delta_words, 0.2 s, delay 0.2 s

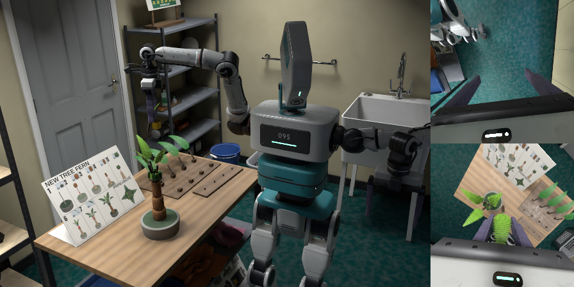R -276 576 1562, -4 100 1, 5 0 100, 48. L 528 781 1107, 0 100 0, 87 0 -50, 128. Base. Camera 1069, -2 41 91, 100 4 0

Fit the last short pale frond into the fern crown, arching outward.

R right 12 up 7 near 26 ccw 26 close 10 L right 0
